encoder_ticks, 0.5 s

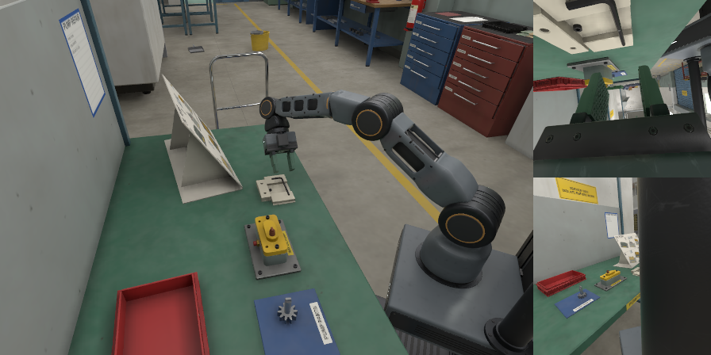R joints 15 51 58 26 108 36, 553 -51 83, -44 55 -71, -78 -63 0, 39. Torso joints 381. Base. Camera 241 696 633, 36 -72 -59, -90 -44 -1
2218,2632,2705,2343,3273,2453,39,381,0,0,2048

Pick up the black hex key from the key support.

2225,2674,2741,2334,3203,2417,24,381,0,0,2048
